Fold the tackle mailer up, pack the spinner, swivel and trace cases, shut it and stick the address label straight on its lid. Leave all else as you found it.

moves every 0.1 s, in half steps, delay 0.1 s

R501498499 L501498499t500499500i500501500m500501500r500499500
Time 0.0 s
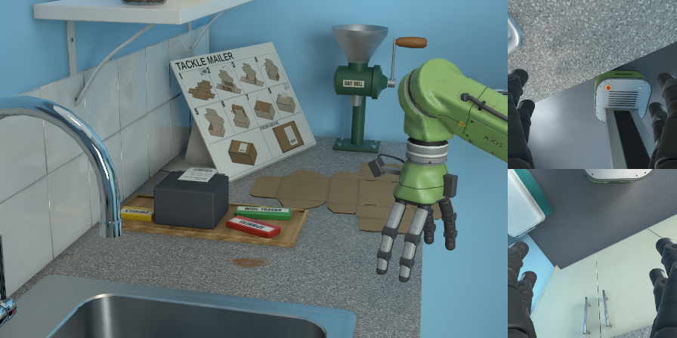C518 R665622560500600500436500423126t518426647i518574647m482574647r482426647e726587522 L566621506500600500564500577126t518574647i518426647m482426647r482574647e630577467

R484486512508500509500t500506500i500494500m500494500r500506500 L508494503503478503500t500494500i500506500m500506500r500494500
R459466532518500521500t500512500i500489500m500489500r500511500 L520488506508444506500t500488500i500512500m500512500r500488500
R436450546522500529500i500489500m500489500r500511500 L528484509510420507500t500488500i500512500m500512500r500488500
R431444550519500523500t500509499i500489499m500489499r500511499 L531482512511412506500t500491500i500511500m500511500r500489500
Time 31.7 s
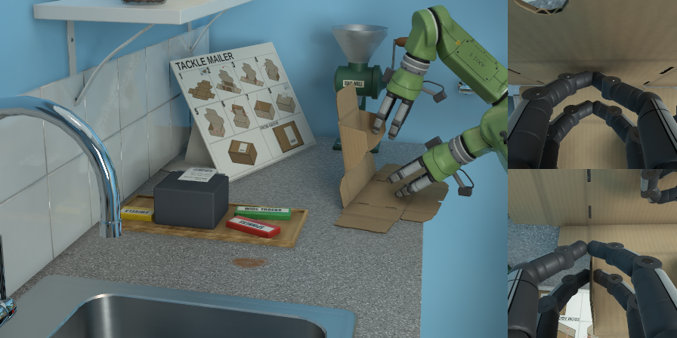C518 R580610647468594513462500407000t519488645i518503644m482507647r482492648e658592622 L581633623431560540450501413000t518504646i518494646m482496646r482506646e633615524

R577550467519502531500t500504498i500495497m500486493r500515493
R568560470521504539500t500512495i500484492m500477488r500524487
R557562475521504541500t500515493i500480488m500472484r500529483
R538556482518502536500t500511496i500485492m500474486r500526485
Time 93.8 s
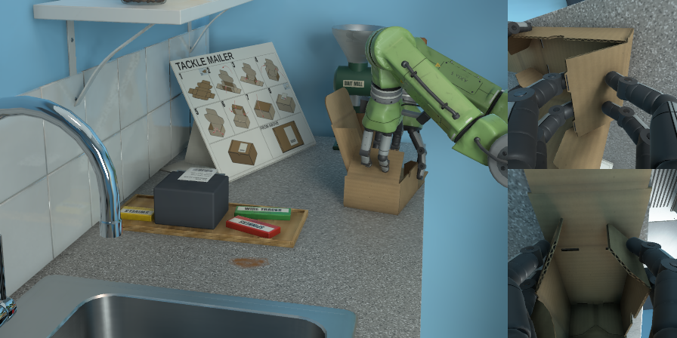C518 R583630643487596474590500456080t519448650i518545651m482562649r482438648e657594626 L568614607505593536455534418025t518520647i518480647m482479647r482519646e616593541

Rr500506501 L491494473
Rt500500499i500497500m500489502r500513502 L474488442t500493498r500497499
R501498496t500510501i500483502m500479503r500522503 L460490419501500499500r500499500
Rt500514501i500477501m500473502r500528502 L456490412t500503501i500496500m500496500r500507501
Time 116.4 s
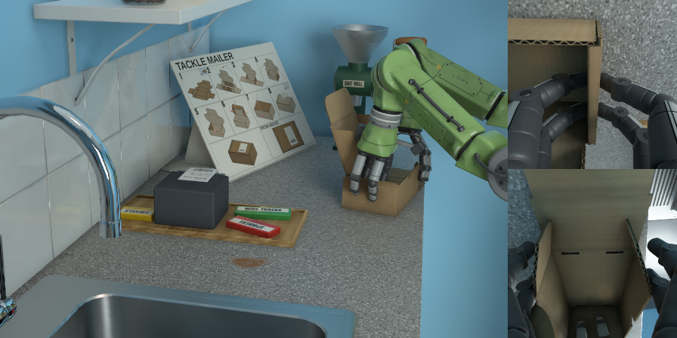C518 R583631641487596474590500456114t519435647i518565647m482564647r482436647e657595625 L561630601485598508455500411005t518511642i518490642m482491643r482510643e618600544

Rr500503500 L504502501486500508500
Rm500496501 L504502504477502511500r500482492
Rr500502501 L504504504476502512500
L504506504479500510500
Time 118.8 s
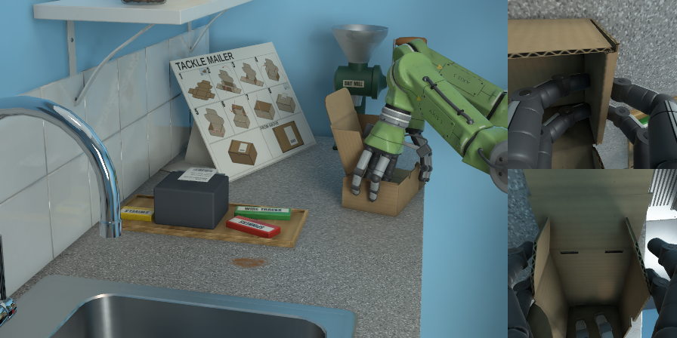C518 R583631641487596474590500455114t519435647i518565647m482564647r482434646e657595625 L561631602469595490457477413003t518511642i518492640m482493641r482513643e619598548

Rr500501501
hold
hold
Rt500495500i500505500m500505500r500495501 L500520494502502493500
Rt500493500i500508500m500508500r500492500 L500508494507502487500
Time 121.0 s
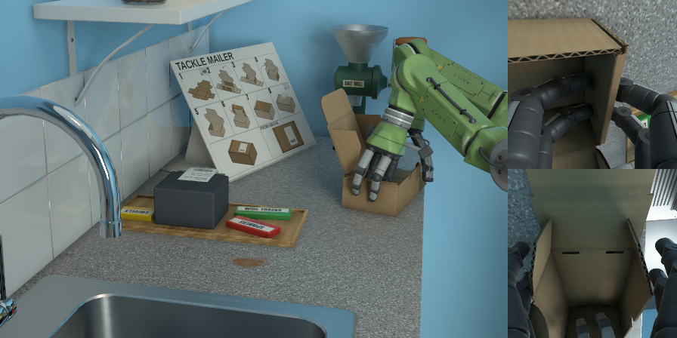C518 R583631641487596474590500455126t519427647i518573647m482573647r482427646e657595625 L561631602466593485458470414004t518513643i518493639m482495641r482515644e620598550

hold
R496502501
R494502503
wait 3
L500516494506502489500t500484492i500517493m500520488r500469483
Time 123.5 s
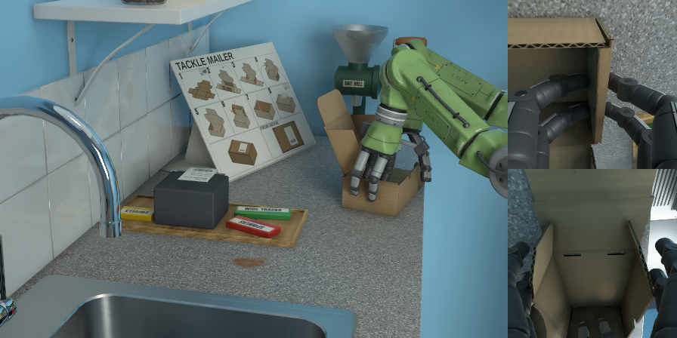C518 R583631641487596474590500455126t519427647i518573647m482573647r482426647e657595625 L561630602477597500455490411017t518520644i518487640m482488642r482520644e619599545

Rr500502500 L501502499t500502501m500492502
L503504497m500497501
Rr500502500 Lm500499501
L501502499
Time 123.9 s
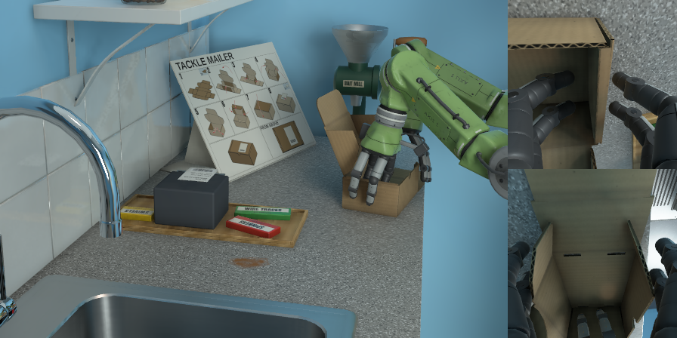C518 R583632641487596474590500455126t519427647i518573647m482573647r482428647e657595625 L561631602477597500455490411038t518527647i518474646m482473646r482527646e619600545

hold
hold
hold
Re500498500 L501490496512506524500t500499500i500501500m500502500r500499500e532522467
L504482493525512548500t500495499i500506499m500507499r500494499
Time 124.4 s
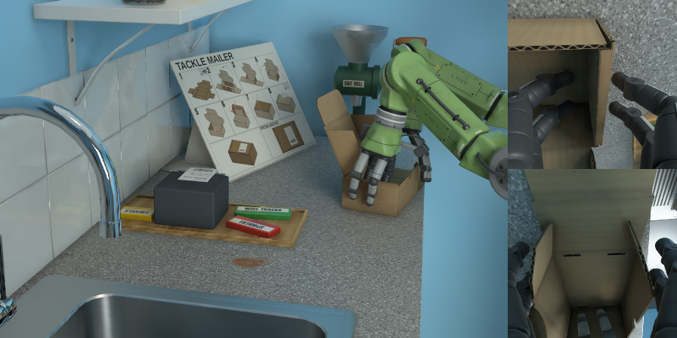C518 R583632641487596474590500455126t519427647i518573647m482573647r482428647e657595625 L561631602477597500455490411037t518527646i518474646m482473647r482527646e619600545

L509478492532514561500t500498500i500501500m500502500r500499500
L509478492532514561500t500496500i500504500m500505500r500496500
Rm500499500r500500501 L509486494529514558500t500496501i500503501m500504501r500497501
L509492497523514553500
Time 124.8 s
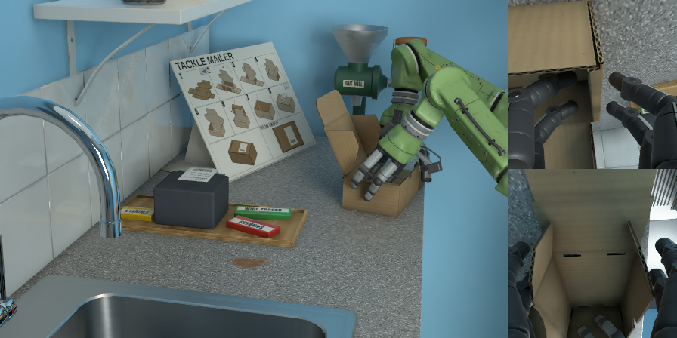C518 R583631641487596474590500455126t519427647i518573647m482573647r482428647e657595625 L561627601444580521452489413032t518524646i518476646m482476646r482524646e632610529

L507496502515512536500t500495500i500504500m500505500r500496500
Rr500501500 L504498501505506517500t500494500i500505500m500506500r500495500
L503500500499504504500t500494500i500505500m500506500r500495500
Lt500495500i500505500m500506500r500495500
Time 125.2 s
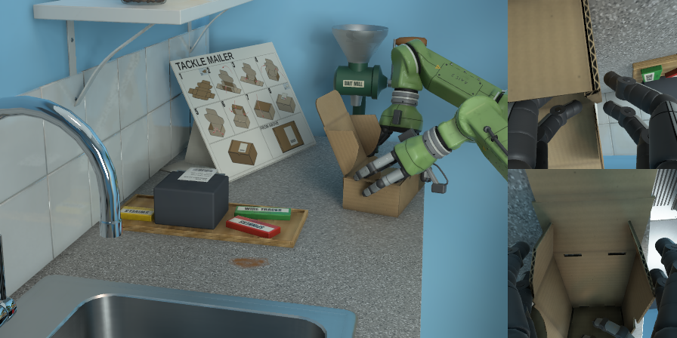C518 R583631641487596474590500455126t519427647i518573647m482572646r482427647e657595625 L562625601428561534448485416021t518518647i518481646m482482647r482520647e639612515

Rm500500501 L501500499497504503500t500495500i500505500m500506500r500495500
L501500499496504501500t500497500i500505500m500506500r500495500
L500500500489508489500t501500500i500505500m500506500r500495500
L497502503482508476500i500505500m500506500r500495500
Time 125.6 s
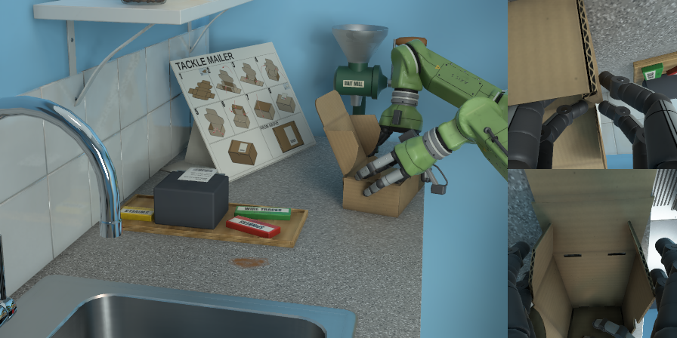C518 R583632641487596474590500455126t519427647i518573647m482574646r482427647e657595625 L562625601429562534446483418010t518513647i518487647m482490647r482514647e638612517

Rm500497501 L494504506475504466500t500498499i500501499m500504499r500498499
L494508508471498461500t500492497i500509496m500508496r500490496
L494514508472494460500t500487495i500516492m500513492r500483492
L494518508474492461500t500486494i500521490m500517491r500478491
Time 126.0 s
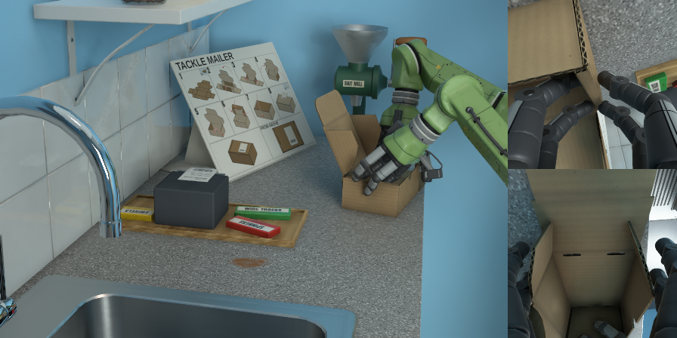C518 R583631641487596474589500455126t519427647i518573647m482573647r482427646e657595625 L561625602443578525441482421008t519511646i518487647m482495646r482515646e633610528

Rm500498500 L496520507476494467500m500514493
Rr500502501 L497524506481496471500m500514493
L499530504485498476500
Rr500503501 L500532503486498480500
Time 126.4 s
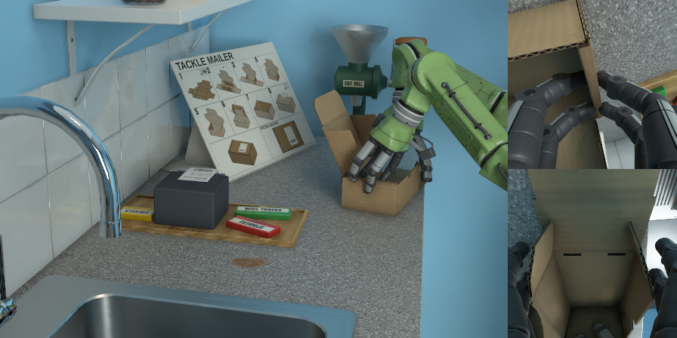C518 R583631641487596474589500455126t519427647i518573647m482571647r482426646e657595625 L560625602458590510442482421005t519510646i518489646m482498643r482515644e624604540

Rm500501500 Lm500513494
Rr500504502 L501532501
hold
hold
L501522499500496497500t500493497i500510496m500507498r500488498
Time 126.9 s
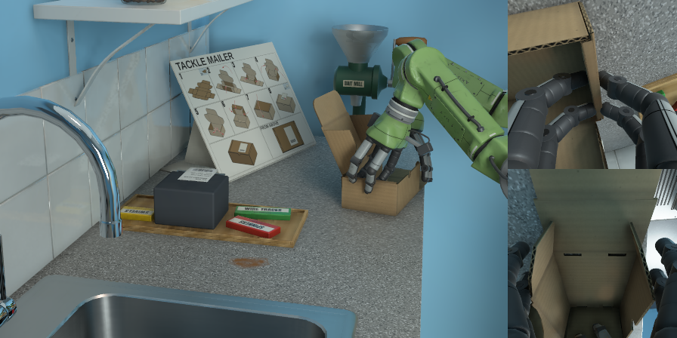C518 R583631641487596474589500455126t519427647i518573647m482572647r482426646e657595625 L560625603462592506442482421005t519510647i518489646m482498643r482517644e622602542

Rr500504501 L503512497506490503500t500499500i500501500m500501500r500499500
Rr500504501 L501510499506490500500t500501500i500499500m500499500r500501500
L499512499503494497500t500501500i500498500r500502501
L500510497501496496500t500501499i500497500m500499500r500502501
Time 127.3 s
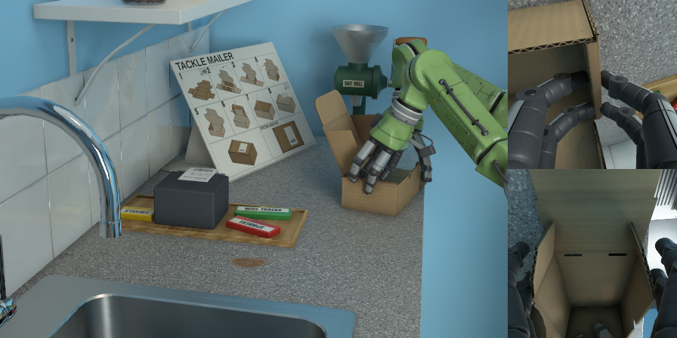C518 R583631641487596474589500455126t519427647i518573647m482573647r482428647e657595625 L560625603459591508446483417007t519512648i518489647m482496643r482517644e624604541

L500504497501496496500t500502499i500497500m500498500r500501500
Rr500501500 L500500497501496496500t500510499i500491500m500486502r500509501
L501496496501496496500t500506499i500497500m500488502r500505501
Rr500499500 L506474494492490486500t500506500i500494500m500486502r500507501
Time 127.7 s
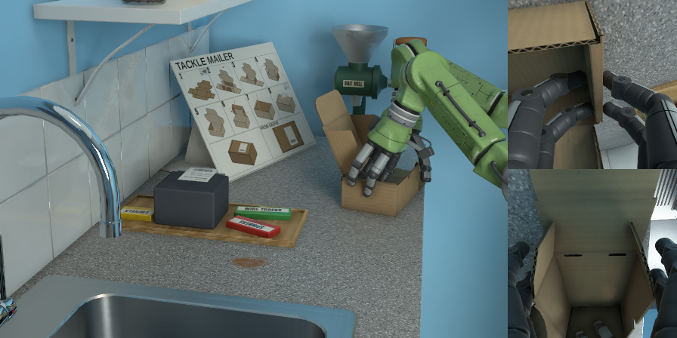C518 R582632641487596474590500455126t519427647i518573647m482573647r482429647e657595625 L560626602461592508448485416015t519516647i518485647m482493644r482521645e624604541

L509452492481482474500t500496500i500503500m500500502r500499501
L509450494479484473500i500505500m500502501r500497501
L507468496482488479500i500505500m500503501
Re499502501 L506484494486492483500t500495500i500505500m500505500r500496500e486436517
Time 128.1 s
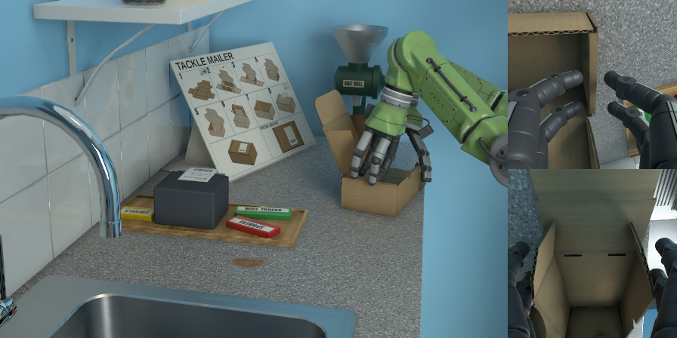C518 R583632641487596474590500455126t519427647i518573647m482573647r482427647e657595625 L561619601474596496454483413018t519518646i518483647m482484646r482525646e618593547

L504492493490496487500t500496500i500505500r500495500
L504498493492498491500t500496500i500505500m500505500r500495500
L503500494493498493500t500495500i500505500m500505500r500495500
L501498496494498494500i500505500m500505500r500495500
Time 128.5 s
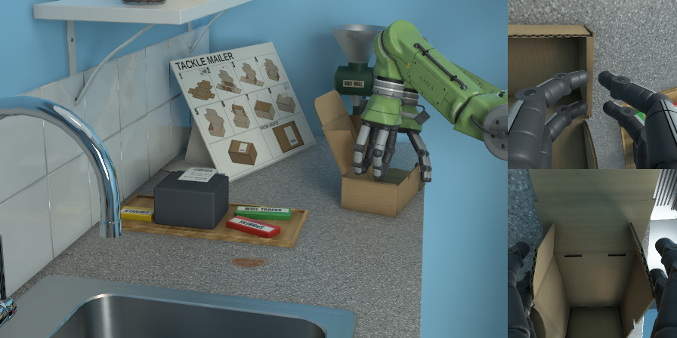C518 R583632641487596474590500455126t519428647i518573647m482573647r482427647e657595625 L562617600483598487456480413007t519513646i518489647m482488646r482520647e616583550

L501498496496500496500t500496500i500505500m500505500r500495500
L503500497497500497500t500495500i500504500m500505500r500495500
Lr500495500
Lt500496500r500495500
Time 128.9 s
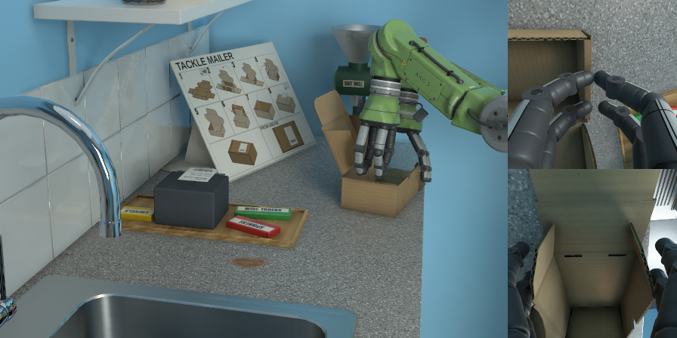C518 R583632641487596474590500455126t519427647i518573647m482573647r482427647e657595625 L563617599487598483456479413000t519508647i518494647m482494647r482514647e615580551

Lr500495500
L501500499r500495500
L500508500497500494500r500495500
L497516500496500490500t500497499i500504498m500502499r500498499
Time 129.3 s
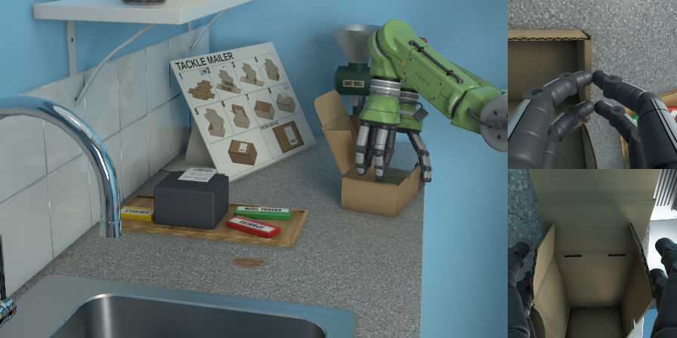C518 R583632641487596474590500455126t519428647i518573647m482573647r482427647e657595625 L563617599487598483456479413000t519506647i518493648m482495647r482510647e615580551

L497518500496500493500t500495498i500508497m500506498r500495498
L500518500
L501520499t500494497m500506497r500495497
Rr500500499 L501524496i500506498
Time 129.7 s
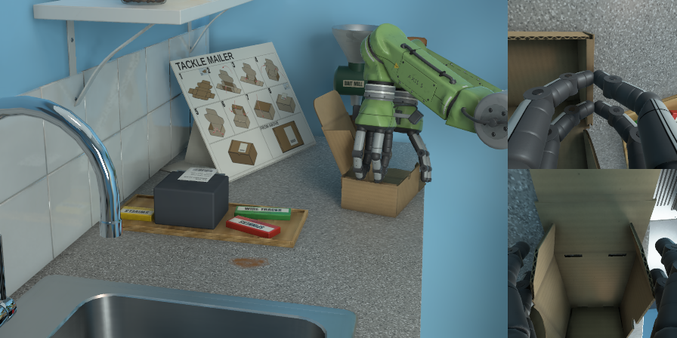C518 R583632641487596474590500455126t519427647i518573647m482573647r482427647e657595625 L562620600492598481455479413000t519507648i518495646m482497646r482509647e613579553

L500528494t500494497i500504498r500494497
L500530494i500503499m500502499
Rr500499500
Lt500490496i500504500m500504500r500489496
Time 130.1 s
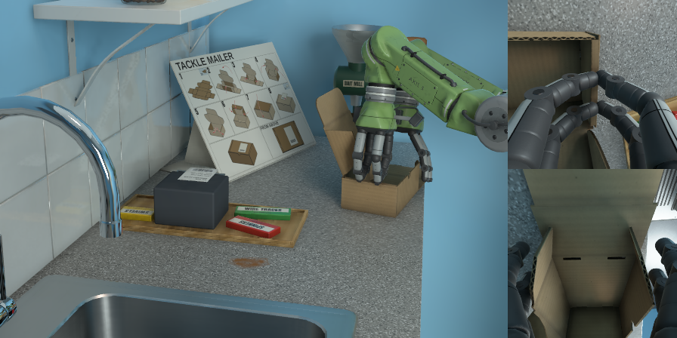C518 R583631641487596474590500455126t519428647i518573647m482573647r482428646e657595625 L562621600491598481455479413000t519509648i518499643m482500643r482511647e613581553

hold
Lt500489496i500504500
hold
Lt500488496i500504500r500487496
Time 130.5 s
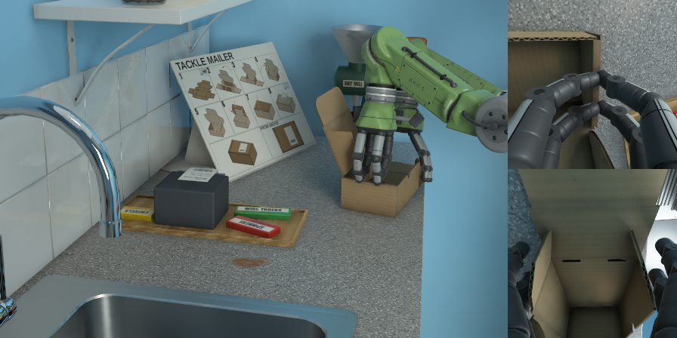C518 R583631641487596474590500455126t519428647i518573647m482573647r482427646e657595625 L562621600491598481455479413000t519510648i518500643m482502643r482512648e613581553

Rt500502500i500498500m500498500r500503501 L500522492504500496500
Rt500503501i500495502m500495502r500506502 L502508484531502492500r500487495e513534456
Rt500509503i500487504m500487504r500514504 L505494479558508491500
Rt500515504i500478505m500478505r500523505e500500500 L514480478555516508500e545564423
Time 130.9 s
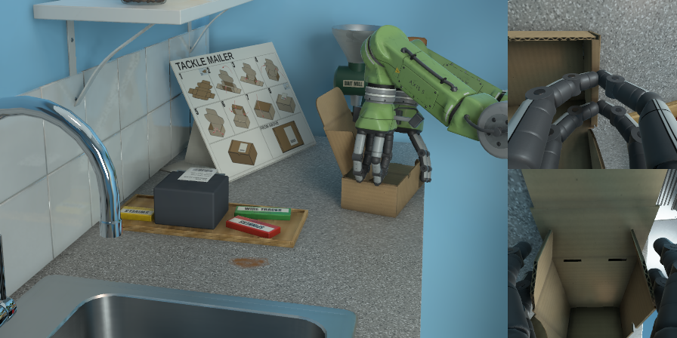C518 R583632641487596474590500455124t519430647i518570648m482570647r482430647e657595625 L562620600494600495453492412000t519509648i518499644m482500645r482511648e613583550

Rt500514503i500479504m500478504r500522504 L524470482536522529500r500489495
Rt500513502i500479502m500476503r500523503 L533470496514538537500t500494496i500503498m500500499r500492496
Rt500505501i500491501m500481503r500519503 L537480509495556532500t500502498i500495500m500492501r500499498
Rt500505501i500492501m500478503r500523503 L535492525481578521500t500507498i500489500m500486501r500504499
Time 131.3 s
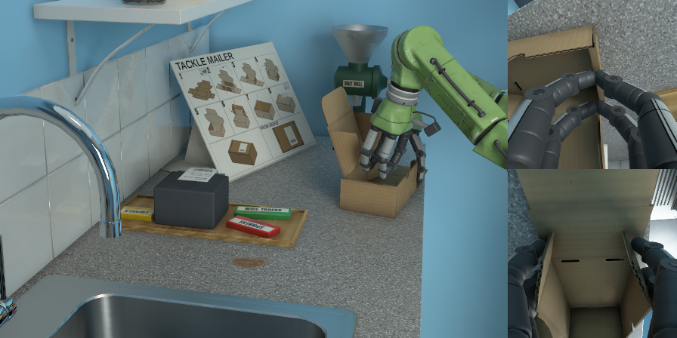C518 R583631641487596474590500455084t519446651i518547652m482563650r482437649e657595625 L566615598479596519435500424000t519508648i518496646m482498645r482510647e623593537

R499500501t500505500i500491500m500474502r500526502 L528500529474590511500t500507499i500489501r500506500
R494500494 L512508527473590504500
R490500484500502500500e499500499 L495512518473588501500e477482531
R481498469500506500500i500497500m500474503r500528503e493508496 L472516502473588498500e468486533
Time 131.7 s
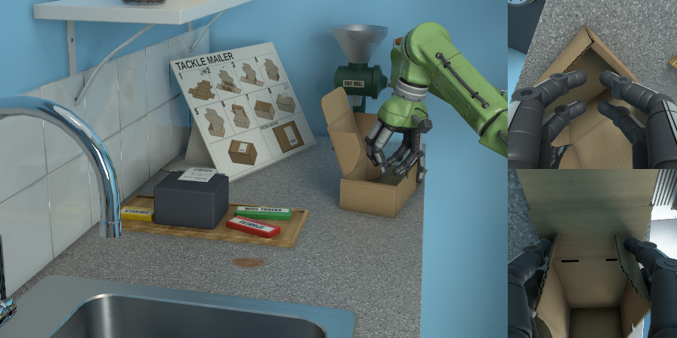C518 R582632641487596474589500455074t519450651i518541652m482562649r482437649e656595625 L571616604482597514404486477013t519515646i518486646m482486646r482515647e625589538

R470498454500508500500i500499500e486512494 L454516487476582498500
R461498446501510501500e489506497 L447512468484558498500e473488509
R461500443501510501500m500473502 L448504455494530500500
R468500450499508501500 L458500454499512501500
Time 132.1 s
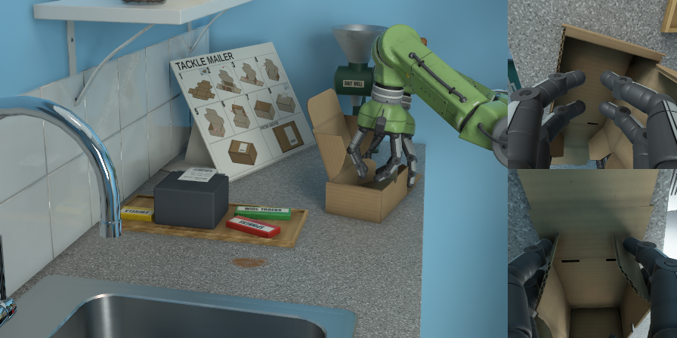C518 R575632632485596475587500450074t519451651i518541652m482563649r482438649e654596624 L561619600489599507404487527014t519515646i518485647m482485646r482515647e618586544

R478498463499506501500 L471498464
R486498477 L482498479501504501500
R492498486 L487498487
R496500493500502500500
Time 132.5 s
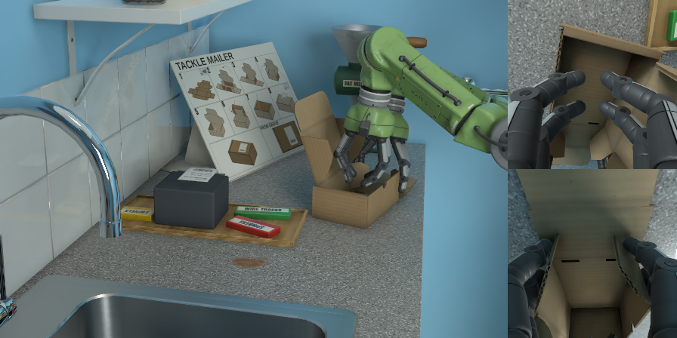C518 R570632625484596475585500447074t519451651i518541652m482562649r482437649e651597623 L555619594489599508406487531014t519515646i518485647m482485646r482515647e616586542

L500500497499500501500
Re496510501 Le494510506
hold
hold
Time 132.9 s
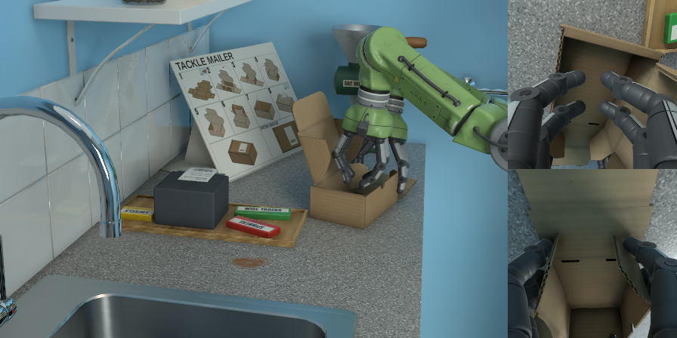C518 R570632624484596476584500446074t519451651i518541652m482562649r482437649e650598623 L555619593488599508406486531014t519515646i518485647m482485646r482515647e616586542

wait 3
R504498499r500527502
R506496497
hold
hold
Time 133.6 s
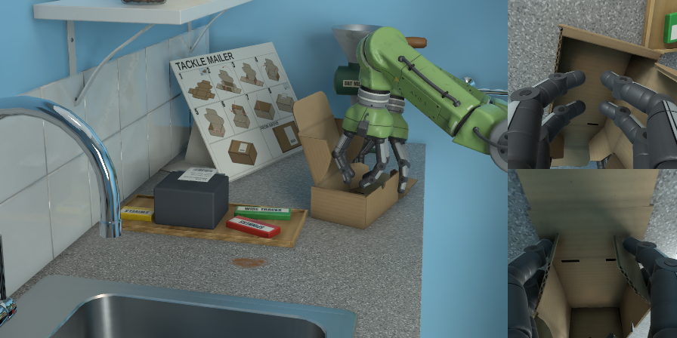C518 R570631624484596476584500446074t519451651i518541652m482562649r482438649e650599623 L555619593488599508406486531014t519515646i518485647m482485646r482515647e616586542

hold
R504496499t500500501m500484502r500516502 L499526504494522494500
R509492497t500500501i500499500m500497501r500503501 L494552508490544490500
R509490497501500499500t500499500i500501500m500501500r500499500 L491566508487540487500
R507484502t500499499i500502500m500501500r500499500 L493562507489522489500
